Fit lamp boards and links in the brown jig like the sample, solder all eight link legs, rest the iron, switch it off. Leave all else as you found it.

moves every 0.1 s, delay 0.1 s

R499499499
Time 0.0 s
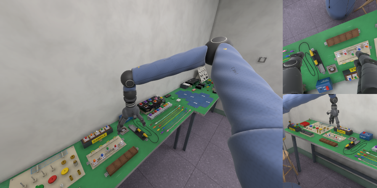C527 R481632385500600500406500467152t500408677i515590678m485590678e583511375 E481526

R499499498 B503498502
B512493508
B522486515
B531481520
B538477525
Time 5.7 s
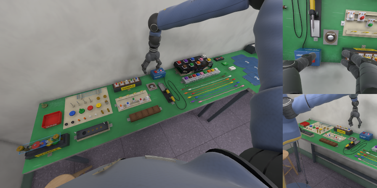C552 R516644420499600502407499464076t500446676i515545678m485545678e602513365 E495552

R479515453t500512500i500488500m500488500e491508505
R477516454499500499500t500512500i500488500m500488500
R476516453t500512500i500488500m500488500
R476516453t500512500i500488500m500488500
R478516454t500512500i500494500m500494500e488511507
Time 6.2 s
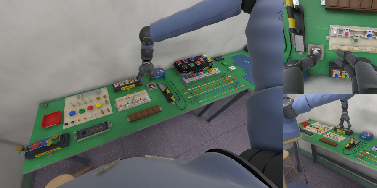C552 R504653395500600501407501464041t500463677i515527678m485527678e598517367 E495552

R479515457t500512500i500494500m500494500e486509507
R480515460t500505500i500499500m500499500
R485515471t500504498i500493498m500493498
R491514484t500503500i500498500m500498500
R496510492t500505499i500496499m500496499
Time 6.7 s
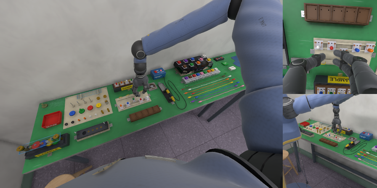C552 R495662375500600500407501464020t500476676i515519677m485519677e590523371 E495552

R499505497t500512496i500492497m500492497
Rt500501501i500501501m500501501
Rt500502500i500498500m500498500
Rt500496503i500504502m500504502
Ri500503501m500503501
Rt500498501
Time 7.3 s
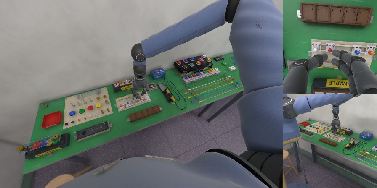C552 R494665374500600500407500464011t500482676i515516677m485516677e589526372 E495552

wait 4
R498498499
hold
R499498499
hold
hold
R500508499500499500500
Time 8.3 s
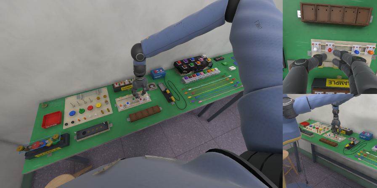C552 R494664374500600500407500464016t500480677i515518678m485518678e589525372 E495552

R500517499
R500519499e498514503
R500517499e499510502
R499512499
R499508498501500500500t500504500i500495500m500495500
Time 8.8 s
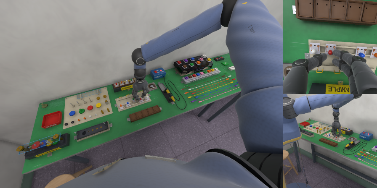C552 R495672374500600500407500463016t500480677i515518678m485518678e587530373 E495552

Rt500505500
R500502499t500505500i500494500m500494500
Rt500500499i500501500m500494500
R500501499t500499500i500501500m500494500
Rm500494500
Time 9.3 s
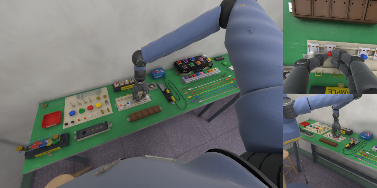C552 R495674375500600500407500463008t500483677i515515678m485513678e587532374 E495552

R499500499t500504499i500497500m500499499
R499499499t500507498i500495499m500498498
Rt500509496i500494498m500498497
Rt500508497i500494498
Rt500508497i500493498m500498499
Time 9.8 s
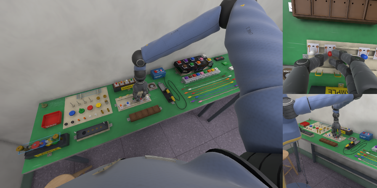C552 R495674375500600500407500463004t500484676i515514678m485507676e587532374 E495552

hold
Rt500505498i500495499m500501501
R500497499t500506498i500494498m500501501
R500490499t500504499m500502501
R499480498
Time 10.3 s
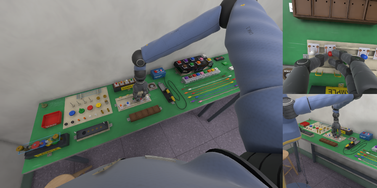C552 R495673374500600500407500463002t500485676i515515678m485506676e587531373 E495552

R496474493i500493498m500501500
R493473486500501500500m500499500
R489483472499502500500t500505498e495490500
R485493458499502501500i500493497e489500503
R482498451499503501500t500506498i500492497e484506505
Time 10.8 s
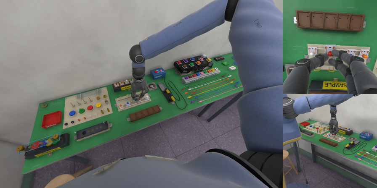C552 R491663366499600500406499465002t500485676i515514678m485506676e587525372 E495552

R482500449499504500500m500499500e479507506
R482500451498503500500e478507506
R483500456498502501500i500491497e480507505
R488505467499502501500t500507497m500499499
R493509480
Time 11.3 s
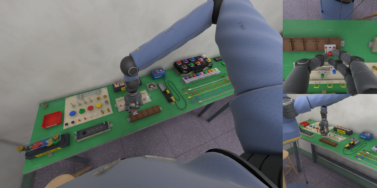C552 R483664340498600498405498470002t500486677i515514678m485505676e575528376 E495552

R497508491
R499505497
R499501499
hold
hold
hold
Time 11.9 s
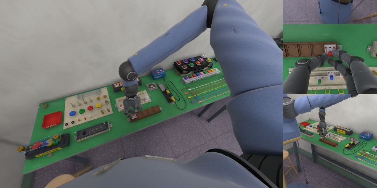C552 R482668337498600498404497471001t500486676i515514678m485504675e571532377 E495552

hold
R499505499
R498510499500500499500t500506498i500490496
R498509499
R498506499
R499504499
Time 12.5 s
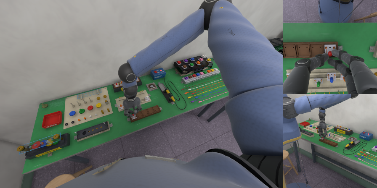C552 R481671337498600498404498471001t500486676i515514678m485504675e569534377 E495552

R500502499
hold
hold
hold
R499500499t500503499i500495498
R499501499t500501500i500499500
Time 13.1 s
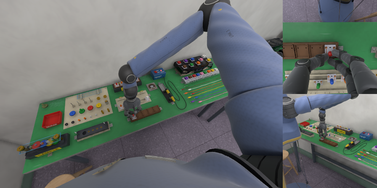C552 R481672337498600498404498471001t500486677i515514678m485504675e569536377 E495552

Rt500498500i500501500m500502500
Rt500497500i500502500m500503500
Rt500496500i500503499m500504500
R499500499
R499498499t500494501i500503500m500505501
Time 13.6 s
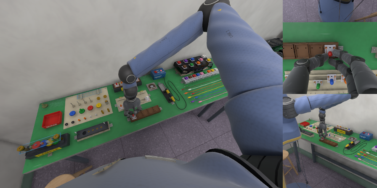C552 R481673337498600498404498471005t500485676i515517678m485507675e569536377 E495552

R499490499t500493501i500501500m500508501
R499482500t500493501m500508502e502484497
R494480504t500498500m500507501
R486482510501499499500t500501500m500504501
R477488519501498499500t500502500
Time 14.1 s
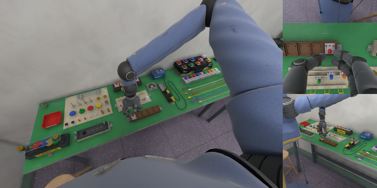C552 R481668337498600498404498471017t500478677i515519678m485515677e569530376 E495552

R468493526500497499500t500502500m500501501
R465496530500497499500
R465497530501498500500e475497500
R468499526502498500500
R474502522502498500500
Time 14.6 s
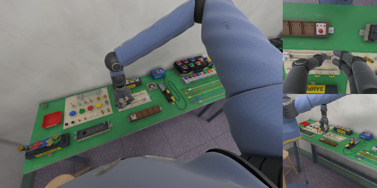C552 R464663352500600498406499466016t500480676i515519678m485518678e557527377 E495552

R484508513
R492512506
R497509502
R499504499
hold
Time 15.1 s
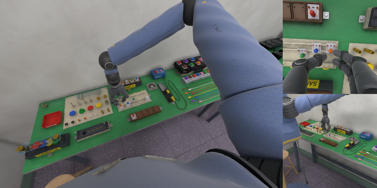C552 R456667359500600500406500465016t500480676i515519678m485518678e550530377 E495552

R499499499500499500500
R499499499
hold
hold
hold
R499506499
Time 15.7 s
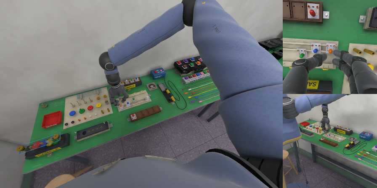C552 R456667359500600500407500464016t500480676i515519678m485518678e550530377 E495552

R498512499501500500500
R498514500
R498513500
R499510498e499506501
R499506498t500504500i500496500m500496500
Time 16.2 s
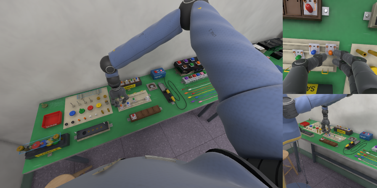C552 R456673359500600500407500464016t500480676i515519678m485518678e549535378 E495552

R499502499t500505500i500495500m500495500
R500502499t500505500m500495500
Rt500499500i500496501m500495500
Rt500499500i500501501m500495500
Rm500495500
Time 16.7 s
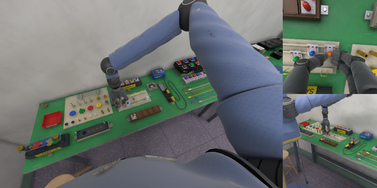C552 R456675359500600500407500464009t500483677i515515678m485513678e548535378 E495552

R500501499t500502499i500500501m500499499
R500500499t500505498i500497499m500498498
Rt500508497i500495499m500497498
Rt500509497i500494498m500496498
Rt500508497
